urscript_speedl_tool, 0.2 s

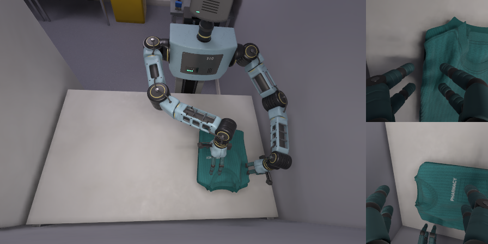R 214 805 201, 0 97 -26, -1 26 97, 112, tips 19 -66 131, 19 66 131, -19 66 131, -19 -66 131. L 462 941 180, -11 99 -1, -99 -11 -5, 38, tips 19 27 131, 19 -27 131, -19 -27 131, -19 27 131. Base. Camera 1056, 8 90 43, 100 -9 0

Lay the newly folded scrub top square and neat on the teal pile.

speedl(in_tool([0.000, 0.000, 0.000, 0.00, 0.00, 0.00]), a=5) # right
rq_move(0) # right
set_thumb([0.000, 0.000, 0.000]) # right
set_index([0.000, 0.000, 0.000]) # right
set_middle([0.000, 0.000, 0.000]) # right
set_ring([0.000, 0.000, 0.000]) # right
speedl(in_tool([-0.002, 0.008, -0.040, 0.00, 0.03, -0.34]), a=5) # left
rq_move(111) # left
set_thumb([0.000, 0.089, -0.001]) # left
set_index([0.000, -0.088, -0.002]) # left
set_middle([0.000, -0.088, -0.002]) # left
set_ring([0.000, 0.090, 0.000]) # left
set_base([0.000, 0.000, 0.00])
